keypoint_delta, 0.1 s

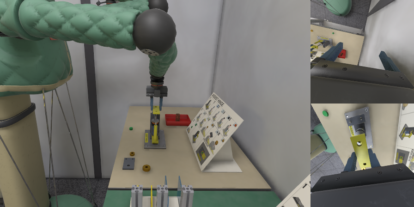R 18 393 1040, 0 100 0, 100 0 4, 35. L -314 -38 1565, 0 100 0, -2 0 100, 110. Base. Camera 602, 1 33 94, 100 -3 0

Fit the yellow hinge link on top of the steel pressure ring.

R499504500536500503466500501 L500500498500500501500500501
